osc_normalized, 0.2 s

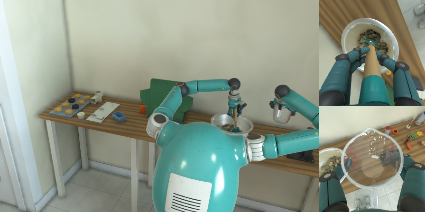R 485 -365 321, 68 -19 -71, -27 -96 0, 94, tips 0 -56 146, 12 57 147, -12 54 147. L 510 -114 219, 27 -14 -95, -77 56 -31, 11, tips 0 15 145, 12 -13 146, -12 -13 145. Base. Camera -1079 -153 1027, 85 28 -45, 33 -94 3

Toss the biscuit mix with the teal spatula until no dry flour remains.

[0.000, 0.000, 0.000, 0.000, 0.000, 0.000, -0.26, 0.000, 0.000, 0.000, 0.000, 0.000, 0.000, 0.000, 0.000, 0.000, 0.001, 0.042, 0.159, 0.003, 0.000, -0.005, 0.99, 0.000, 0.000, 0.000, 0.000, 0.000, 0.000, 0.000, 0.000, 0.000, 0.000, 0.000, 0.000]
